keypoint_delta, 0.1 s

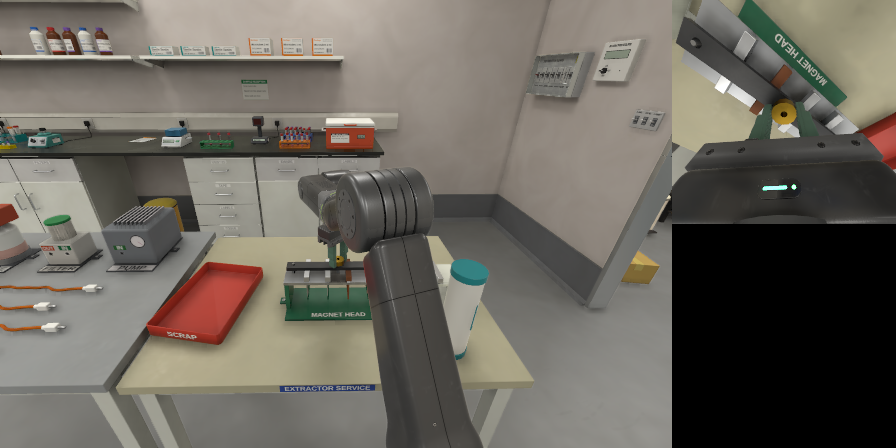R 7 472 695, 0 100 0, -70 0 -72, 33. Camera 625, 0 46 89, 100 0 0

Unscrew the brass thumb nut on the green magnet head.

R500500500475500478523500523
